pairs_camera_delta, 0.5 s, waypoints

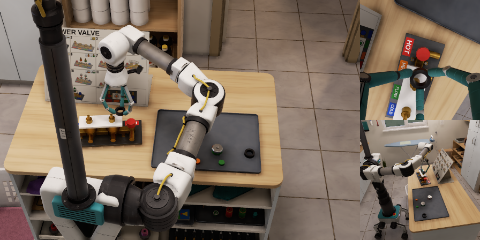R -217 -38 1878, -1 68 73, -17 72 -67, 31, tips 0 -21 199, 19 11 199, -20 11 199. Base. Camera 1495, 1 -68 -74

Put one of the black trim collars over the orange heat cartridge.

position x=-36 y=+3 z=+3 rotation rx=+0.1 ry=-0.1 rz=+0.1 grip=-15 thumb thumb_x=+0 thumb_y=+10 thumb_z=-3 index index_x=-13 index_y=-7 index_z=-5 middle middle_x=+14 middle_y=-8 middle_z=-5 | base forward=+0 left=+0 turn_left=+0.0
